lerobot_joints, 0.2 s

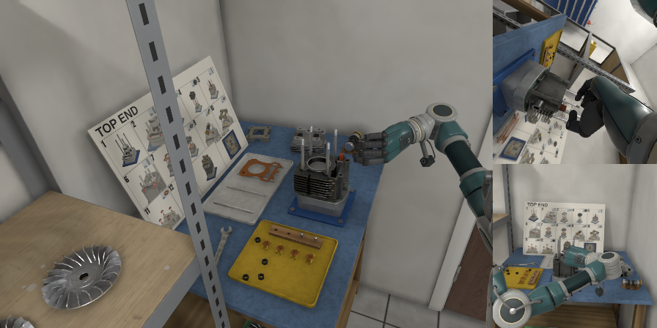R joints -14 34 67 81 114 -105 -156, 327 -527 957, 98 10 -19, -9 99 7, 11, tips 17 28 106, 18 66 108, 6 44 74, -10 40 66, -22 39 60. Torso joints 699. Base. Camera 206 216 1443, 41 -72 -57, -90 -43 -10
{"j1.pos": -13.8, "j2.pos": 33.8, "j3.pos": 66.6, "j4.pos": 81.3, "j5.pos": 114.1, "j6.pos": -104.6, "j7.pos": -155.8, "grip.pos": 12, "thumb_x.pos": 17.0, "thumb_y.pos": 28.1, "thumb_z.pos": 106.5, "index_x.pos": 17.6, "index_y.pos": 65.6, "index_z.pos": 108.1, "middle_x.pos": 6.4, "middle_y.pos": 43.6, "middle_z.pos": 74.0, "ring_x.pos": -9.9, "ring_y.pos": 40.3, "ring_z.pos": 65.9, "little_x.pos": -21.6, "little_y.pos": 38.8, "little_z.pos": 59.7, "t1.pos": 699.2, "forward.pos": 0.0, "left.pos": 0.0, "turn_left.pos": 0.0}

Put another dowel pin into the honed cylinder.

{"j1.pos": -13.6, "j2.pos": 33.0, "j3.pos": 66.0, "j4.pos": 79.6, "j5.pos": 113.0, "j6.pos": -105.0, "j7.pos": -158.2, "grip.pos": 12, "thumb_x.pos": 17.0, "thumb_y.pos": 27.6, "thumb_z.pos": 106.9, "index_x.pos": 17.5, "index_y.pos": 65.5, "index_z.pos": 108.1, "middle_x.pos": 6.4, "middle_y.pos": 43.6, "middle_z.pos": 74.2, "ring_x.pos": -10.0, "ring_y.pos": 40.5, "ring_z.pos": 65.8, "little_x.pos": -21.4, "little_y.pos": 38.7, "little_z.pos": 59.7, "t1.pos": 716.4, "forward.pos": -0.2, "left.pos": 0.0, "turn_left.pos": 0.0}
